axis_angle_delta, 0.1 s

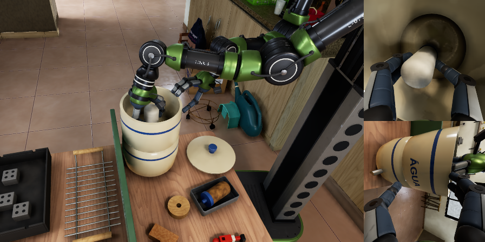R 547 58 246, 73 51 -45, 37 26 89, 96, tips 0 -57 146, 12 56 147, -12 56 147. L 656 139 229, -20 -18 -96, 70 66 -26, 42, tips 0 28 144, 12 -31 146, -12 -31 146. Base. Camera 640 788 806, -11 -74 -67, -99 5 10

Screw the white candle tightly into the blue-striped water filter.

right position: -0.3 -0.2 -1.5; rotation: -0.52 0.85 -0.04 2.9; gripper: 8.1; thumb: 0.0 0.0 0.0; index: 0.0 -2.9 0.0; middle: 0.0 -2.7 0.1
left position: 0.0 0.0 -1.1; rotation: -0.06 0.06 -1.00 9.1; gripper: 2.8; thumb: 0.0 -3.0 -1.2; index: 0.0 2.6 -0.8; middle: 0.0 2.8 -0.8
base: 0.0 0.0 0.0
